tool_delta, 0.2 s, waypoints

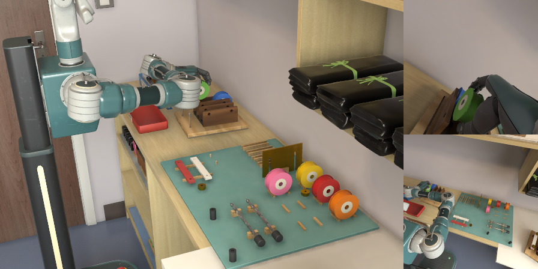R -43 699 1912, 46 88 14, 84 -48 25, 71, tips 15 5 125, 24 90 126, 7 90 125, -10 42 56, -22 42 51. Base. Camera 833, -2 43 90, 100 4 0

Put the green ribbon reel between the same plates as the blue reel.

R499500505500500501485t501513500i499494500m500493500r500500500l500500500 B500500500
